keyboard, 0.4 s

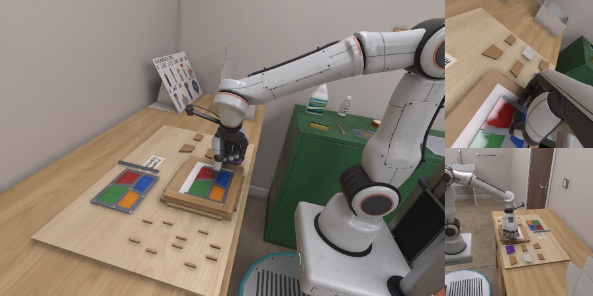R 37 450 597, -7 97 -24, 23 25 94, 6, tips 24 47 155, 25 86 157, 9 62 105, -14 57 94, -30 55 84. Base. Camera 484, 6 51 86, 99 -12 0

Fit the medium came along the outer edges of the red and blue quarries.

> a19 r1 w11
